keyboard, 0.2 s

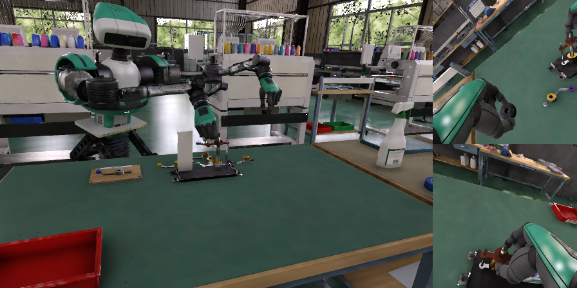R 14 304 953, 34 94 2, 5 1 -100, 15, tips 15 25 124, 15 64 125, 6 45 63, -10 41 57, -22 41 52. L 217 224 1152, 0 100 0, -34 0 94, 15, tips 15 -26 124, 16 -68 125, 7 -45 63, -10 -43 56, -22 -42 51. Base. Camera 428, 1 31 95, 100 -3 0

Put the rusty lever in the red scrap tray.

R> a1 r42 s2 e1 x14 L> x15
